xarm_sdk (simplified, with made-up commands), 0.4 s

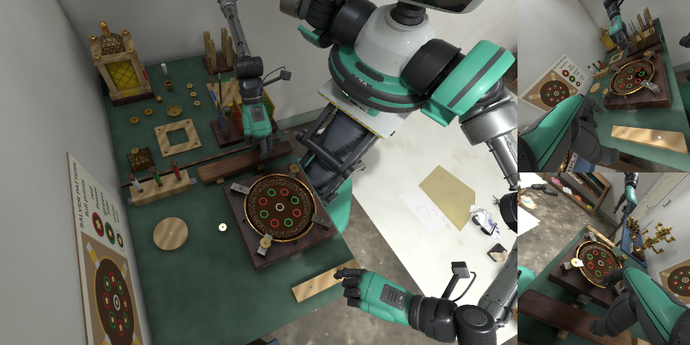R 381 -114 156, -1 0 -100, 46 89 0, 66, tips 15 6 124, 24 87 125, 6 87 125, -10 40 66, -21 39 60. L 516 320 178, 5 -18 -98, -24 95 -18, 48, tips 15 -4 125, 15 -89 125, 6 -44 74, -9 -40 66, -21 -39 59. Base. Camera 755 188 805, -40 -31 -86, -71 70 8
right.set_servo_cartesian([380.5, -114.3, 155.5, -179.8, -0.3, 152.9])
right.set_gripper_position(586)
right.move_thumb(14.7, 6.0, 124.3)
right.move_index(24.0, 87.2, 125.5)
right.move_middle(6.2, 87.1, 125.0)
right.move_ring(-9.8, 40.3, 66.2)
right.move_little(-21.0, 38.9, 59.7)
left.set_servo_cartesian([516.2, 319.8, 178.3, -169.5, 0.1, -165.9])
left.set_gripper_position(423)
left.move_thumb(15.2, -3.8, 124.5)
left.move_index(15.1, -89.3, 125.5)
left.move_middle(6.5, -44.0, 74.0)
left.move_ring(-9.4, -40.2, 65.8)
left.move_little(-21.4, -39.1, 59.4)
base.move(0.0, 0.0, 0.0)

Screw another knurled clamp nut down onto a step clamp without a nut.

right.set_servo_cartesian([419.0, -212.2, 164.3, -179.6, -0.5, 131.0])
right.set_gripper_position(589)
right.move_thumb(14.7, 6.0, 124.4)
right.move_index(24.1, 88.0, 125.3)
right.move_ring(-9.9, 40.5, 66.2)
right.move_little(-20.7, 38.9, 59.8)
left.set_servo_cartesian([516.2, 319.9, 178.4, -169.5, 0.1, -165.9])
left.set_gripper_position(418)
left.move_thumb(15.3, -3.9, 124.5)
left.move_index(15.1, -89.7, 125.5)
left.move_middle(6.5, -44.0, 74.1)
left.move_ring(-9.5, -40.3, 65.8)
left.move_little(-21.3, -39.1, 60.0)
base.move(0.0, 0.1, 0.0)
